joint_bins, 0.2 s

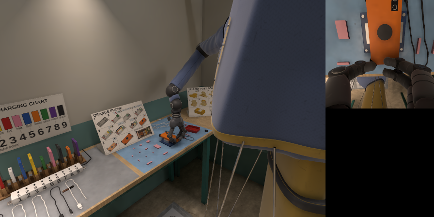R joints 74 70 -120 124 -53 -29 -100, 422 -421 49, 1 0 -100, -56 -83 0, 17, tips 0 -21 161, 15 18 161, -15 18 160. Torso joints 918. Base. Camera 155 648 676, 30 -89 -33, -95 -30 -5

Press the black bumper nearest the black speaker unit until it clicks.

128 128 128 129 127 128 129 29 128 128 127 128 128 128 128 128 128 128 128 128 128
